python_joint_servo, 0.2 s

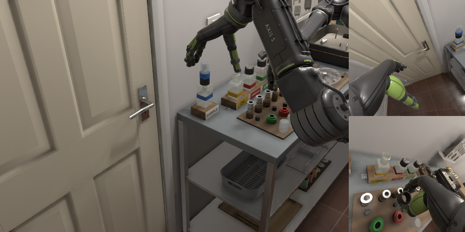R joints 109 33 -113 117 -108 100 -42, 454 -185 139, 4 -1 -100, 55 -83 3, 33, tips 15 23 124, 24 70 126, 6 71 125, -9 41 57, -21 41 52. L joints 131 60 -86 91 92 -97 31, 463 339 442, 0 0 -100, -100 0 0, 96, tips 15 12 123, 21 -106 124, 4 -106 125, -13 -107 122, -28 -104 102. Torso joints 458. Base. Camera 104 1101 831, 45 -71 -54, -85 -52 -4
right.servo_j([1.900, 0.578, -1.968, 2.047, -1.889, 1.748, -0.725])
right.gripper.move(0.033)
right.move_thumb(0.015, 0.023, 0.124)
right.move_index(0.024, 0.070, 0.126)
right.move_middle(0.006, 0.071, 0.125)
right.move_ring(-0.009, 0.041, 0.057)
right.move_little(-0.021, 0.041, 0.052)
left.servo_j([2.284, 1.050, -1.500, 1.583, 1.608, -1.700, 0.539])
left.gripper.move(0.096)
left.move_thumb(0.015, 0.012, 0.123)
left.move_index(0.021, -0.106, 0.124)
left.move_middle(0.004, -0.106, 0.125)
left.move_ring(-0.013, -0.107, 0.122)
left.move_little(-0.028, -0.104, 0.102)
torso.move(0.458)
base.move(0.000, 0.000, 0.000)

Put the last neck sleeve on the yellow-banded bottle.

right.servo_j([1.911, 0.533, -1.954, 1.871, -1.896, 1.729, -0.818])
right.gripper.move(0.018)
right.move_thumb(0.016, 0.034, 0.122)
right.move_index(0.023, 0.064, 0.124)
right.move_middle(0.006, 0.066, 0.124)
right.move_ring(-0.010, 0.042, 0.056)
right.move_little(-0.021, 0.041, 0.051)
left.servo_j([2.284, 1.052, -1.500, 1.586, 1.609, -1.700, 0.541])
